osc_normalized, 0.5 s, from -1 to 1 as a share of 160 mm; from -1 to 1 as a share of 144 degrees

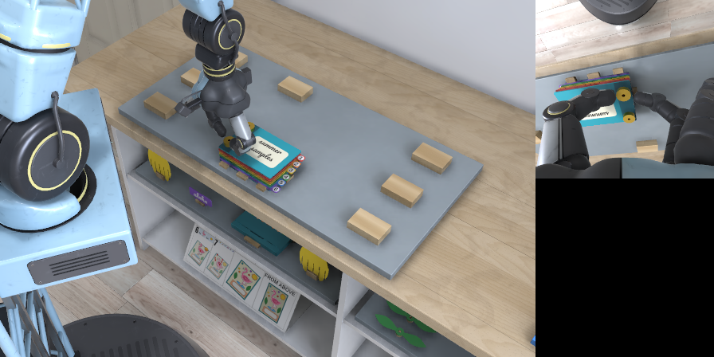R 403 208 68, 5 1 -100, -31 95 -1, 28, tips 0 -26 158, 30 124 158, 0 25 161, -30 122 159. Camera 183 -741 973, 21 66 -72, 95 -31 0

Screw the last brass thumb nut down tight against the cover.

[-0.014, -0.003, -0.001, -0.021, 0.006, 0.413, 0.64, 0.000, 0.000, 0.000, 0.000, 0.000, 0.000, 0.000, 0.000, 0.000, 0.000, 0.000, 0.000]
